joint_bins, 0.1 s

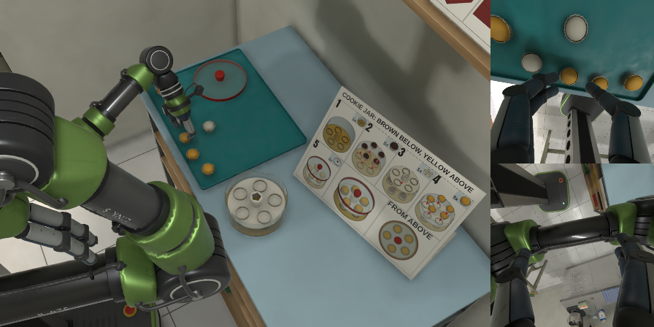R joints -5 79 126 -4 115 2, 276 -196 1496, 0 0 -100, 100 0 0, 126, tips 0 -75 146, 12 74 147, -12 74 147. L joints 38 6 99 42 -108 88, 452 423 887, 5 2 -100, 42 -91 0, 39, tips 0 29 146, 12 -28 147, -12 -28 147. Torso joints 685. Base. Camera 501 -460 2037, 8 54 -84, 99 -17 -2

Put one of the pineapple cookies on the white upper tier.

128 128 128 128 128 128 255 128 128 128 128 128 128 128 128 128 128 128 128 128 128 128 81 128 128 128 128 128 128 128 128 128 128 128 128 128
